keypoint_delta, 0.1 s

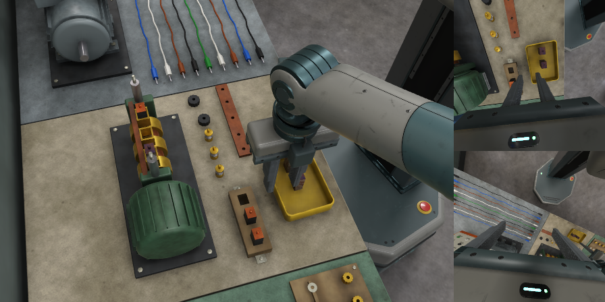R 59 364 834, 0 100 0, 52 0 -85, 128. L 105 675 365, 0 100 0, 96 0 27, 35. Camera 763, 1 85 53, 100 -2 0

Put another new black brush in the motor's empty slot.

R500500500 L461500468499501500499501500
